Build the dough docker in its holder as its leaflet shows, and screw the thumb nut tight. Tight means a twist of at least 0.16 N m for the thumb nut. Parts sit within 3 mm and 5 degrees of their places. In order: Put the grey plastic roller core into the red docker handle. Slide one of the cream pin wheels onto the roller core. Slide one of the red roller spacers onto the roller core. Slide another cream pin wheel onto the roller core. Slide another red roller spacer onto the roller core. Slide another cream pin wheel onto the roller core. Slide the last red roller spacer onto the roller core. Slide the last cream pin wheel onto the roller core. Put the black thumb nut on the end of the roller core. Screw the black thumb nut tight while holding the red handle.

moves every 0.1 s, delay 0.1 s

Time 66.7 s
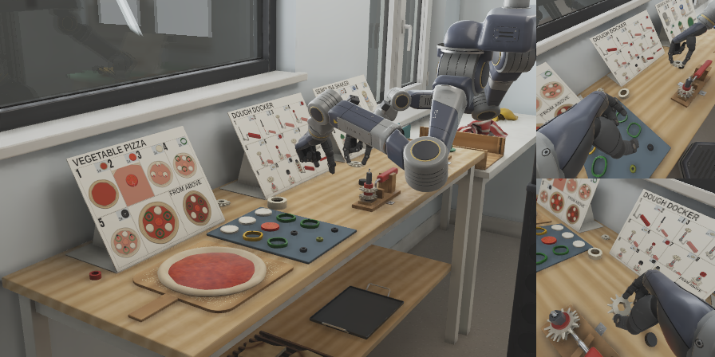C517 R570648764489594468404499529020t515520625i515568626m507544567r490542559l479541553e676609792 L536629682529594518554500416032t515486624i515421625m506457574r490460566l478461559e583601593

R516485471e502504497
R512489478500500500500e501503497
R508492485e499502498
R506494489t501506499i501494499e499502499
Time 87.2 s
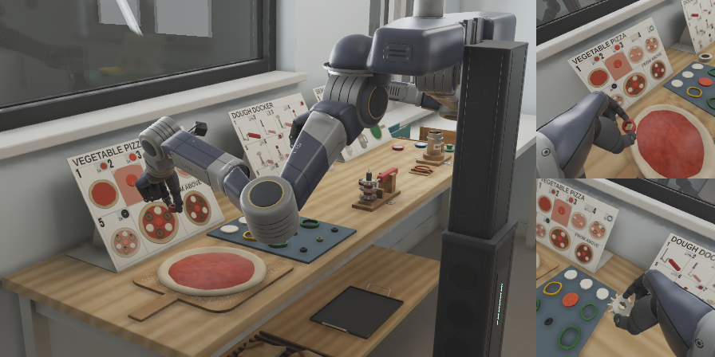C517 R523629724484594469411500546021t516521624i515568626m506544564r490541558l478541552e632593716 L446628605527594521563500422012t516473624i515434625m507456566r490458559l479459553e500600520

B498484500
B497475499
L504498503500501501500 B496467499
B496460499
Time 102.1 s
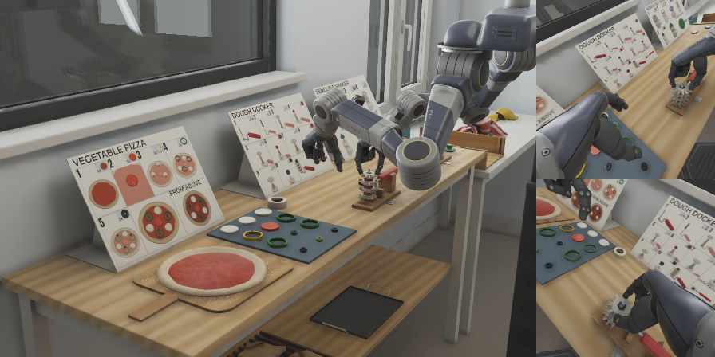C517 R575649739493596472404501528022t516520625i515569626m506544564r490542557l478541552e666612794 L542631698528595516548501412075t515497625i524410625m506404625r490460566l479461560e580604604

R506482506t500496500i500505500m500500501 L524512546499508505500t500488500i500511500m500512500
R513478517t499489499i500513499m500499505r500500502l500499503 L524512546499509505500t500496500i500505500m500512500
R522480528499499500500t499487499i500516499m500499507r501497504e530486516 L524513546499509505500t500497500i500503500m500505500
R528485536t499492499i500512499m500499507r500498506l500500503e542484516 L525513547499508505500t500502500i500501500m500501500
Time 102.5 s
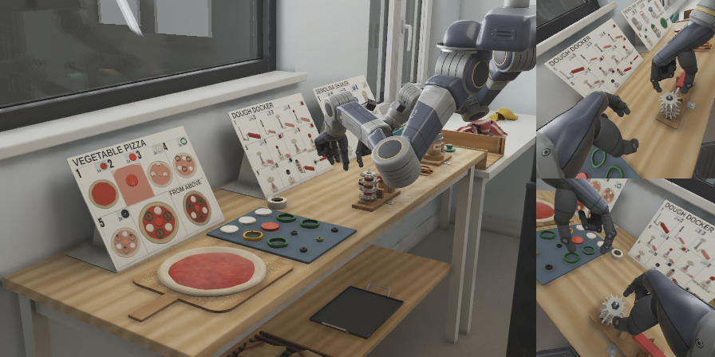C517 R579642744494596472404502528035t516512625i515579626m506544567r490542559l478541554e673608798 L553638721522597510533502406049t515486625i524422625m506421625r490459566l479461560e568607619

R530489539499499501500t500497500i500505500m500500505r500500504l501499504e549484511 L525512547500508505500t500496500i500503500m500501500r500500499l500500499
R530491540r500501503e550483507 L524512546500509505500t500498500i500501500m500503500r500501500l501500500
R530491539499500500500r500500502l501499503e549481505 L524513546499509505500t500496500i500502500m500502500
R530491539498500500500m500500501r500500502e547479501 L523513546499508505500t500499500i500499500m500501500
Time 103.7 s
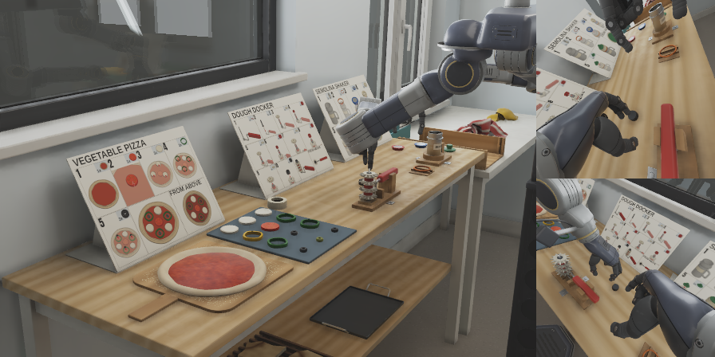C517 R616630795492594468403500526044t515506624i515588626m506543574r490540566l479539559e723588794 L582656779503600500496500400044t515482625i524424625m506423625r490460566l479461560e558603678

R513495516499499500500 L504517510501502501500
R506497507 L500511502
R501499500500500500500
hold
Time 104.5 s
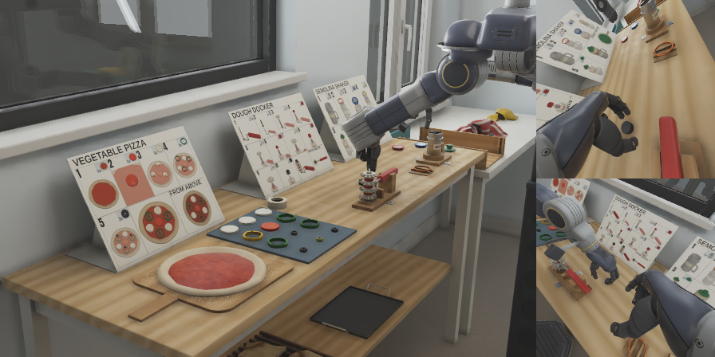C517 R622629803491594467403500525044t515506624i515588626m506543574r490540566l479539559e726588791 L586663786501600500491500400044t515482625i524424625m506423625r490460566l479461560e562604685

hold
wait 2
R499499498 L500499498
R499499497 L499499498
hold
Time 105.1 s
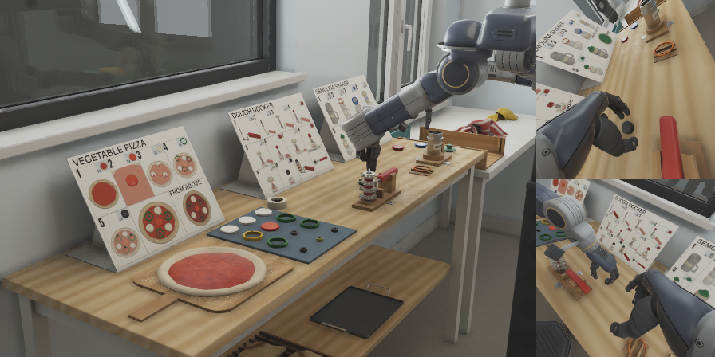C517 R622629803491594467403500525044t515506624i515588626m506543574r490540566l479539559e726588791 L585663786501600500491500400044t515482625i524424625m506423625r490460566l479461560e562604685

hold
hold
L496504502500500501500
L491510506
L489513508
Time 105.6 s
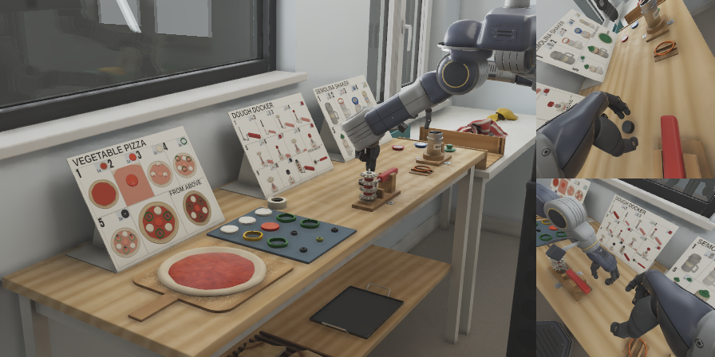C517 R622629803491594467403500525044t515506624i515588626m506543574r490540566l479539559e726588791 L584664787500600500491500400044t515482625i524424625m506423625r490460566l479461560e562604685

L488514509
L492512506
L496510502
L499509499
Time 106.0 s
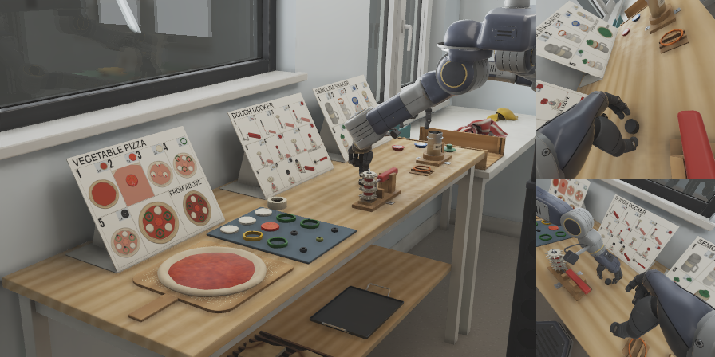C517 R622629803491594467403500525044t515506624i515588626m506543574r490540566l479539559e726588791 L580670791500600500491500400044t515482625i524424625m506423625r490460566l479461560e565604689

L500508499
L500505499
hold
hold
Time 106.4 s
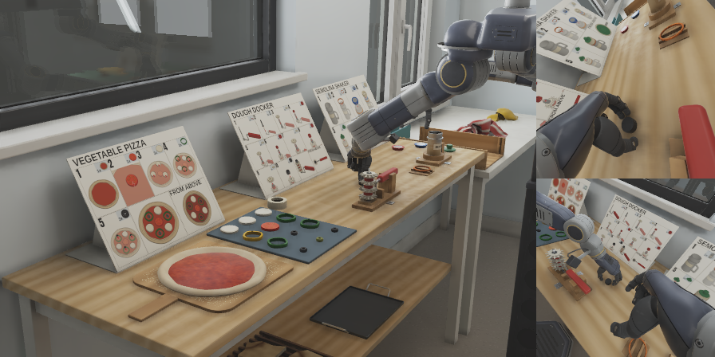C517 R622629803491594467403500525044t515506624i515588626m506543574r490540566l479539559e726588791 L579674791500600500491500400044t515482625i524424625m506423625r490460566l479461560e566606690

hold
Lt500491500i500508500m500508500
Lt500488500i500512500m500512500
Lt500495500i500506500m500505500
Lt500494498i499503499m500503499r500500499l500500499
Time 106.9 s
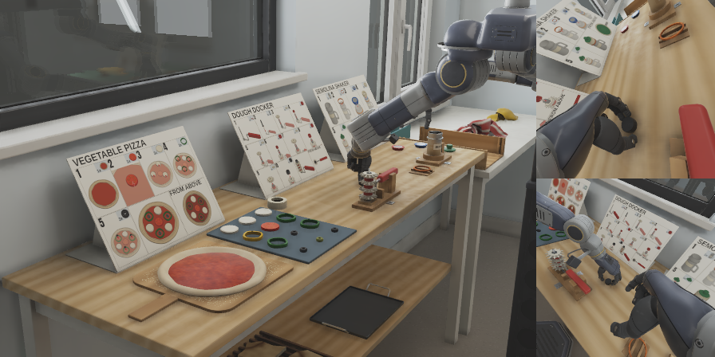C517 R622629803491594467403500525044t515506624i515588626m506543574r490540566l479539559e726588791 L579674791500600500491500400026t515474625i524432626m506432625r490460566l479461560e566606689

Lt500490498i499504499m500504499r500500497l500500497
Lt501489498i499505499m500505499
Lt501493499m500504499r500500497l501500497
Lr500500497l501500497
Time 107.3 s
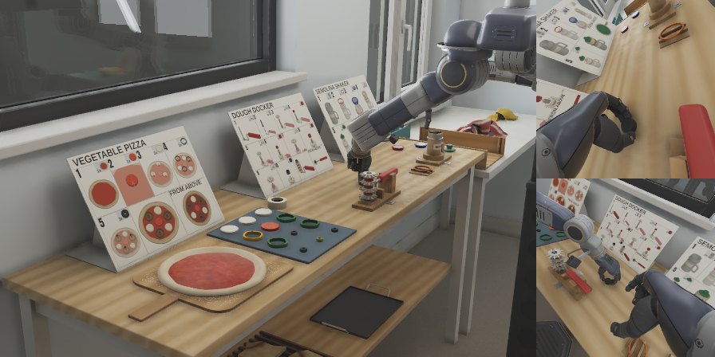C517 R622629803491594467403500525044t515506624i515588626m506543574r490540566l479539559e726588791 L579674791500600500491500400023t515471624i523433625m506433625r490460564l479461557e566606689

hold
Lr500500497l500500498
Lt500493498l500500498
R498502495499501500500t499508500i500493500 L501494499r499500497l500500498
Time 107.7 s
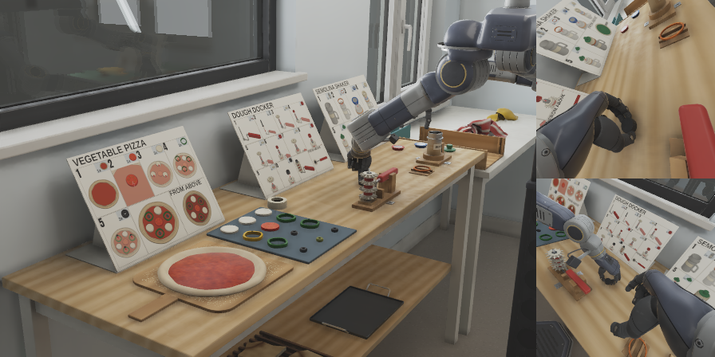C517 R622629803491594467403500525044t515506624i515588626m506543574r490540566l479539559e726588791 L579674791500600500491500400023t515471624i523433625m506433625r491460560l479461554e566606689

R493506489498503501500t499512500i500489500 L501485499t500492498l500499498e494492501
R487512480495506503500t500511500i500489500 L500476493500498500500t501492498i500505499r500499498
R482518472493508504500t500510500i500488500 L501469482500494500500m500504499l500499499
R479522467491509504500t500509500i500487500e493521492 L503470469500489500500t501491498r500499499l500499499
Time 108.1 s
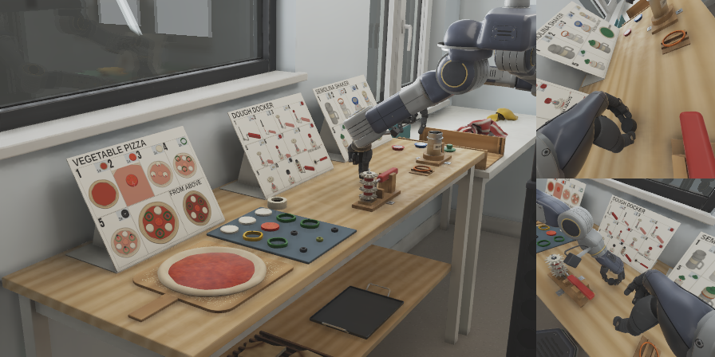C517 R617633797487591462405499531027t515517624i515576626m506543574r490540566l479539559e725591790 L579667789500600500494500400023t515471624i524433625m506433625r490459557l479460552e564603688

R478523465491510504500t500509500i500486500e492523491 L504474458500485500500t501490497m500505498r499499499
R477523465491510505500t500510500i500493500e491527487 L504478452499483500500t501489497i499506499m500506498l500499499
R477523465491510505500t501501500i501496499 L504479451499482500500r500499499
R478523466491510504500t501505499i501492498m500500498r500500499l500500499 L504480451500482500500r500498499
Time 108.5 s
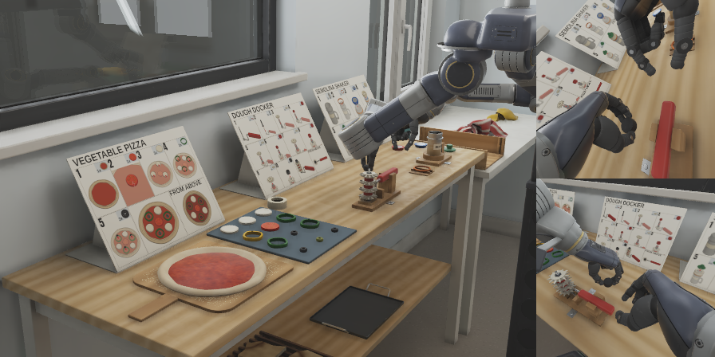C517 R606643782474584452411498545009t515529625i515563626m506543574r490540566l479539559e722602785 L581655771499600500516500401022t515471624i524433625m507433625r490459556l478458551e559607673

R479522468491510504500t500502500i500499500m500501500r500500501l500499500 L504480451499482500500
R482519473493508504500t500504499i500497499m500500499r500500499e490520485 L504480451499482500500e506510470
R488514480495506503500t500501500i500502500m500500501r500500501l500500501e493510493 L503481450499483500500
R493508487497503501500t500502500i500499500r499500500 L501482451499484499500
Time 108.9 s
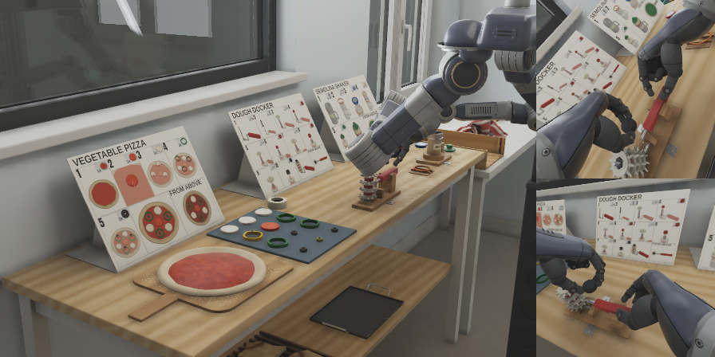C517 R597652769463576446417499556005t515531624i516558625m506544573r490540566l479539559e717613777 L582646750499600501543501410022t515471624i524434626m507433625r490457556l478458551e562613657

Rt500505499i500495499m500500498r500500498l500501498 L498484453499486499500
R501500499500500500500i501494499m500500497r500500497l501500497 L494489460498490500500
R501500500t500500501i500503501m500500501r500500501l501500500 L492495471498495500500e502497477
Rr500500502l500500502 L494499483499498500500e499495484
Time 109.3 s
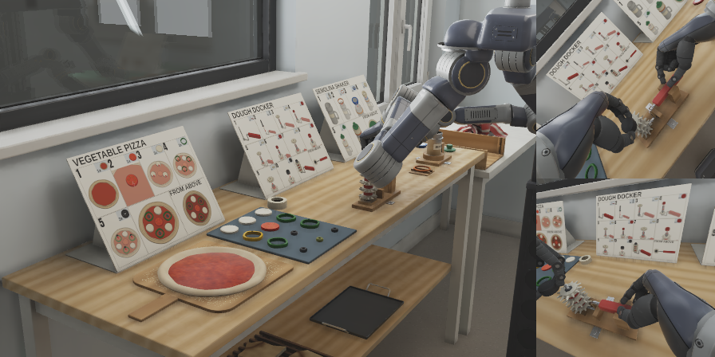C517 R596653767461574446418500558000t515536623i517554624m506544572r490540564l479539557e716615775 L580640732500600501558501419022t515471624i524433626m507433625r490457556l478458551e566616643

Rl500500502 L497500492e500497494
Rt500499500i499502500
L501500499499500500500
hold
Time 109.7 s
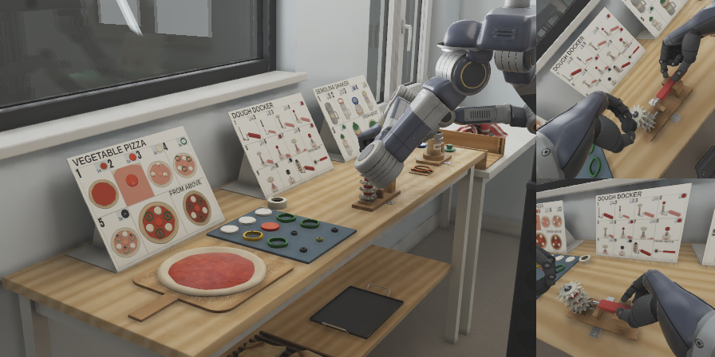C517 R596653767461574446418500558004t515533625i516560625m506544574r490540566l479539560e716615775 L578640729500600500559500419022t515471624i524433626m507433625r490457556l478458551e566615639

R501499499
hold
Lt502490498i499507498m499506498
R502500500 L500500500
hold
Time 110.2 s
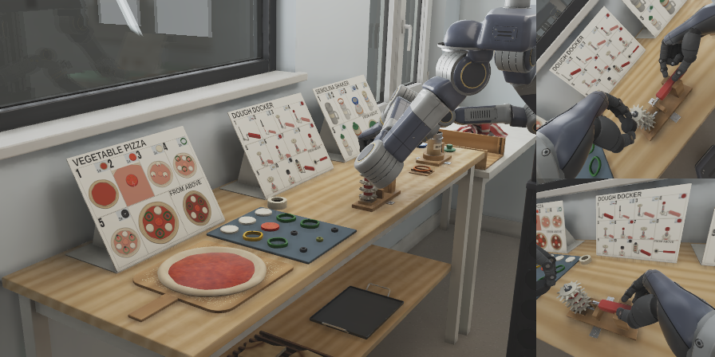C517 R596653767461574446418500558004t515533624i516560625m506544574r490540566l479539560e716615775 L579640729500600500559500419022t515471624i524434625m506434625r490457556l478458551e566615639

L501499500
hold
hold
hold
Le488488500
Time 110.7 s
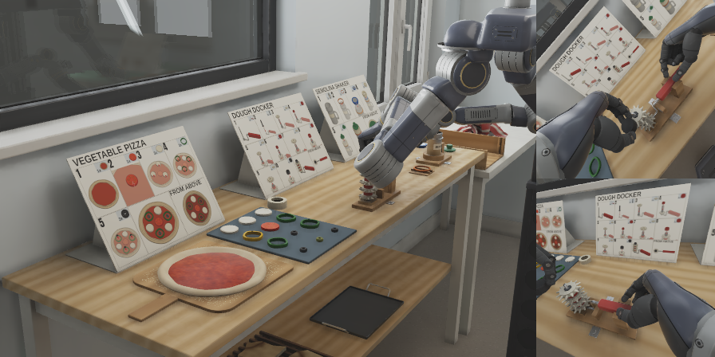C517 R596653767461574446418500558004t515533624i516560625m506544574r490540566l479539560e716615776 L579640730500600500559500419022t516472624i524434625m506434625r490457556l478458551e566615639

Le476475501
Le473469503
Le474468505
Le476467507
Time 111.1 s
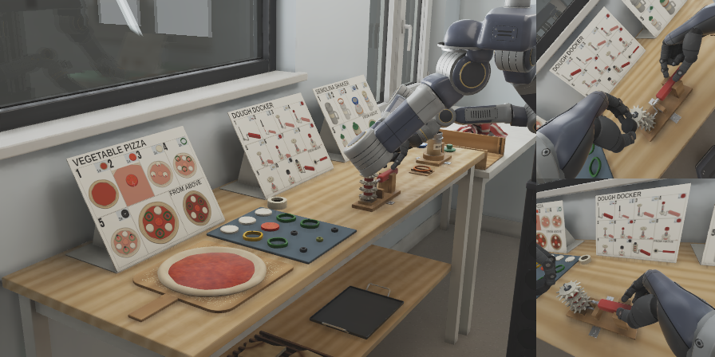C517 R596653767461574446418500558004t515533624i516560625m506544574r490540566l479539560e716615776 L579640730500600500559500419022t516472624i524434625m506434625r490457556l478458551e558606640

Le478466508
Le481465510
Le483464511
Le486466512
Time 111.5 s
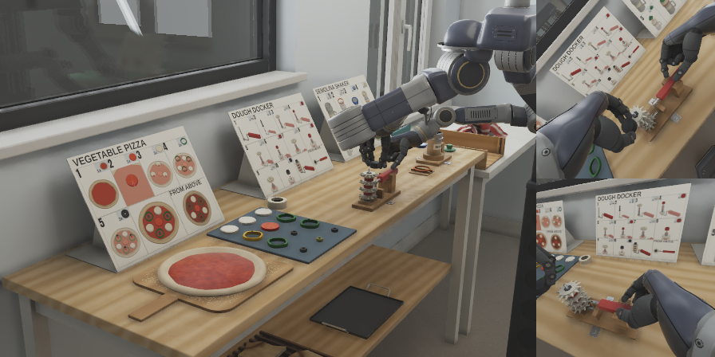C517 R596653767461574446418500558004t515533624i516560625m506544574r490540566l479539560e716615776 L579640730500600500559500420022t516472624i524434625m506434625r490457556l478458551e548591644

Lt500488497m500504499e491478507
hold
hold
L501500499500480500500
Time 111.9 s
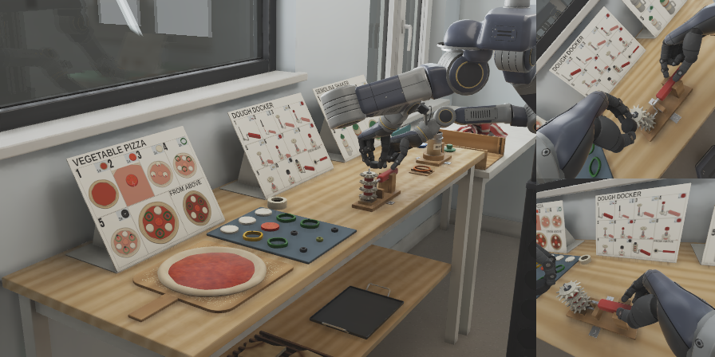C517 R596653767461574445418500558004t515533624i516560625m506544574r490540566l479539560e716615776 L579640730500600500559500419022t515472624i524434625m506434625r490457556l478458551e544582647

L501500499500461500500e511534542
L501500500500454501500
L501500500500453501500e520532548
L502500499500457500500e510503548
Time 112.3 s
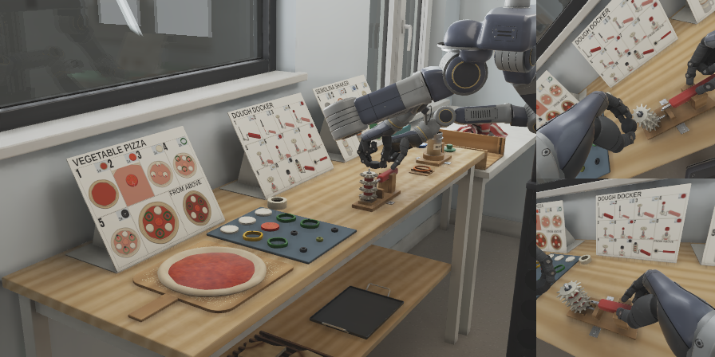C517 R596653767461575446418500558004t515533624i516560625m506544574r490540566l479539560e716615776 L578640730500600500589500454022t515472624i524434625m506434625r490457556l478458551e548593661

L501500499499461500500e497466551
L499499499499461501500e495450550
L499498499500457501500e502456543
L501498499500459500500e505470530
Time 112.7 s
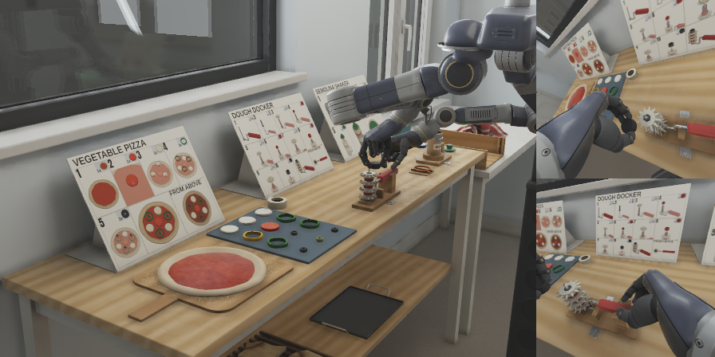C517 R596653767461574446418500558004t515533624i516560625m506544574r490540566l479539560e716615776 L579641730500600500599500515022t515472624i524434625m506434625r490457556l478458551e550584682

L501499499500468500500e504478519
L501499498500479500500e503484512
L500499498500490499500t502489497e501487506
hold
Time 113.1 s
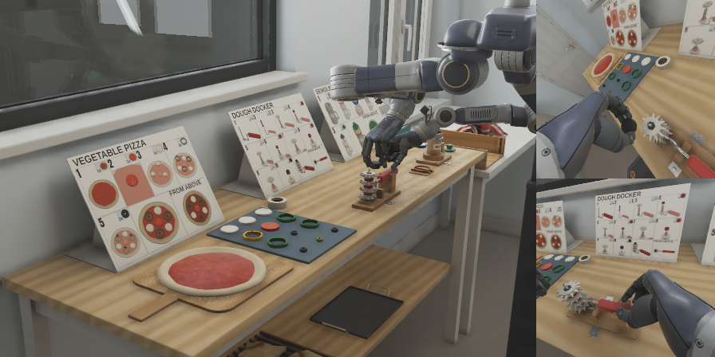C517 R596653767461574445418500558004t515533624i516560625m506544574r490540566l479539560e716615775 L579640730499600500580500560022t515472624i524434625m506434625r490457556l478458551e552574691

Le500492502
L501500499499500500500e501491504
Le501491504
hold
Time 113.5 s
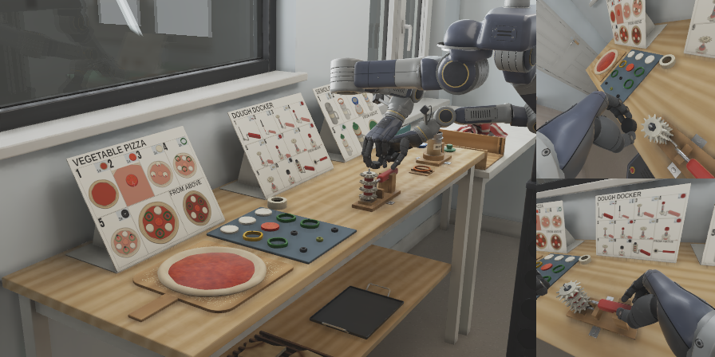C517 R596653767461574446418500558004t515533624i516560625m506544574r490540566l479539560e716615775 L579640729500600500579500562022t515471624i524434625m506434625r490457556l478458551e552570693

hold
hold
L496499508501500500500e502489505
L493500518e506483512
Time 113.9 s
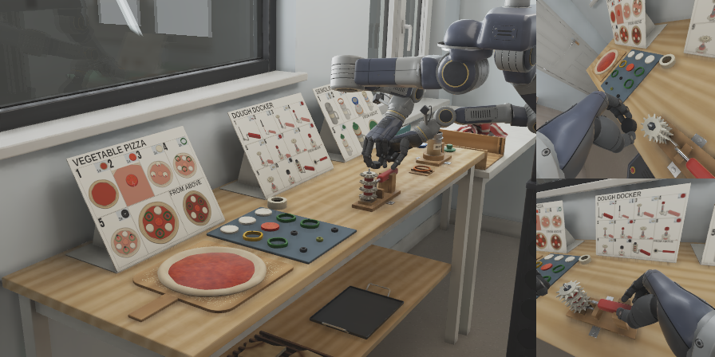C517 R596653767461574445418500558004t515533624i516560625m506544574r490540566l479539560e716615775 L579640730500600499579500562022t515471624i524434625m506434625r490457556l478458551e552569693

L494501519e507482513
L496503515e508486513
L498505508e505492508
L499506501
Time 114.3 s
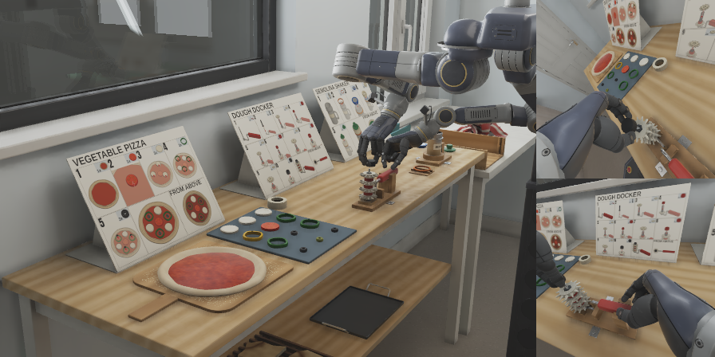C517 R596653767461574445418500558004t515533624i516560625m506544574r490540566l479539560e716615775 L576641737500600500579500562022t515471624i524434625m506434625r490457556l478458551e555562699

L500506498
L500506498
L500504498
hold
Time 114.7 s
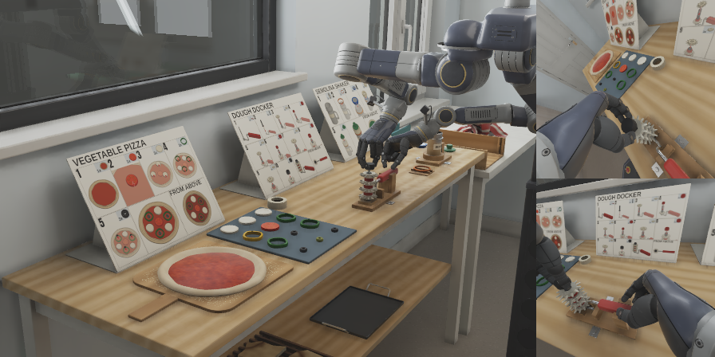C517 R596653767461574446418500558004t515533624i516560625m506544574r490540566l479539560e716615775 L576644738500600500579500562022t515471624i524434625m506434625r490457556l478458551e556562700

hold
hold
R501503499e499498503 L501502499
R501507499e500495507 L501504499500503500500
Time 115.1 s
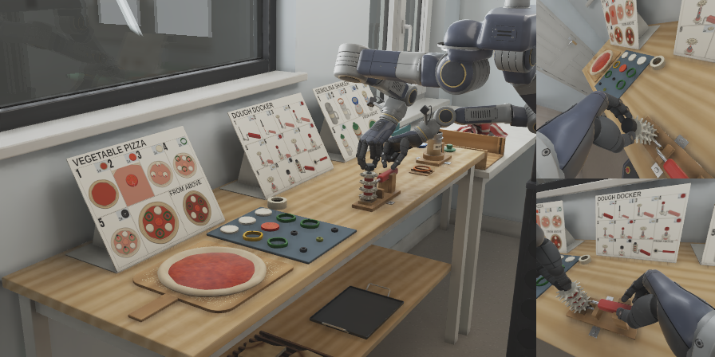C517 R596653767461574445418500558004t515533624i516560625m506544574r490540566l479539560e716615775 L576645738500600500579500562022t515471624i524434625m506434625r490457556l478458551e556563700

R501507499e499494509 L500503499500522500500
R501504499e499495508 L500500499501542500500
Re499497505 L500499499501551500500
L501500499500553500500e489475481
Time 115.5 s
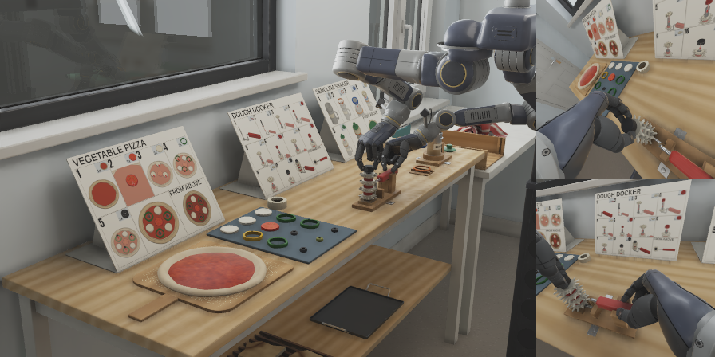C517 R596656767461574445418500558004t515533624i516560625m506544574r490540566l479539560e716612779 L576646738500600501597500523022t516471624i524434625m506434625r490457556l478458551e553557696

L501500499500553500500
Ri500501501 L501499499500552500500e488474470
L501500499500552500500e486479462
L501500499500553500500e482492448
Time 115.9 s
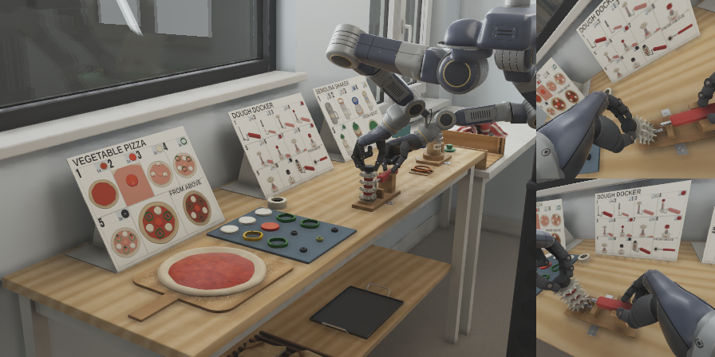C517 R596656767461574446418500558004t515533624i516560625m506544574r490540566l479539560e716612779 L575646738500600500589500455022t516471624i524434625m506434625r490457556l478458551e550549688

L501499500501553499500
Ri499502500 L501499500501553499500
L501500500501553500500
L501499501501552500500
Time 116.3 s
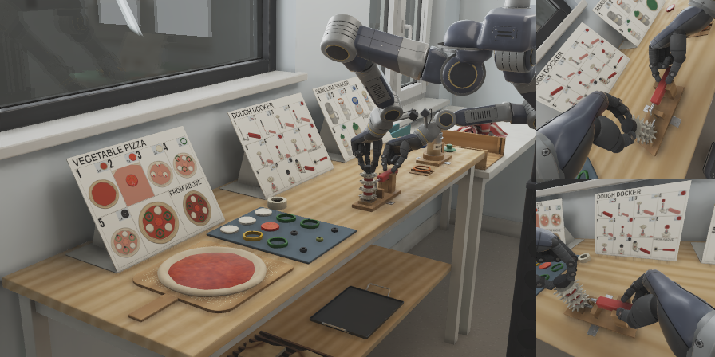C517 R596656767461574446418500558004t515533624i516560626m506544574r490540566l479539560e716612779 L575646738500600500529500404022t516472624i524434625m506434625r490457556l478458551e545542669

Ri499503500 L501499501500552499500
L502499502500553499500e508490519
L502499502500553499500e499509512
L503500500500553499500e492526507
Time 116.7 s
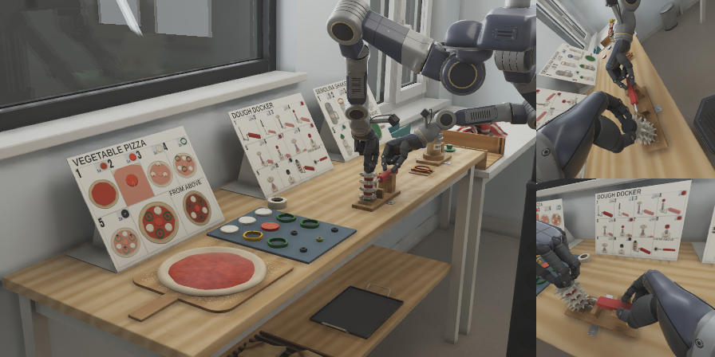C517 R596656767461574446418500558004t515533624i516561625m506544574r490540566l479539560e716612779 L575646738499600501451500413022t516473624i524435625m506435625r490457556l478458551e549533672

L502500500500553500500e489539506
L502499501500552500500e492543511
Ri499503501 L501499501499552500500e501535526
L501500500499552501500t499488497m501504498
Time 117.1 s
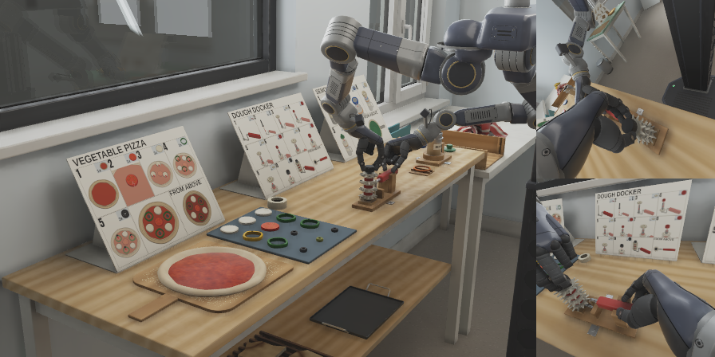C517 R596656767461574446418500558004t515533624i516560625m506544574r490540566l479539560e716613779 L575646738500600501401500485022t516472624i524434625m506435625r490457556l478458551e546550678

L502499500499552501500
Ri499503501 L503499500499552500500
L502499500500553500500e518514536
L502499499500553500500
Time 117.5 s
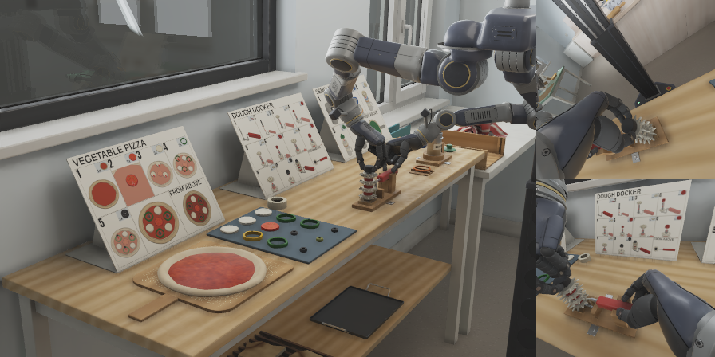C517 R596656767461574445418500558004t515533624i515561625m506544574r490540566l479539560e716613779 L575646738500600501415499552022t515472624i524434625m507434625r490457556l478458551e551554692

R500501499 L502500499500552501500
L502499499500549501500
L502499500500530500500
Ri499501500 L501499499500510500500
